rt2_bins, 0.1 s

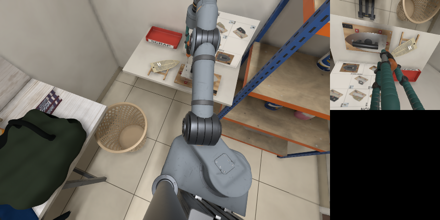R 625 280 252, 0 0 -100, -79 62 0, 38. Base. Camera -5 190 809, 37 15 -92, 36 -93 0

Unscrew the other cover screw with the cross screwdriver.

0 128 128 128 128 127 105 207 128 128 128
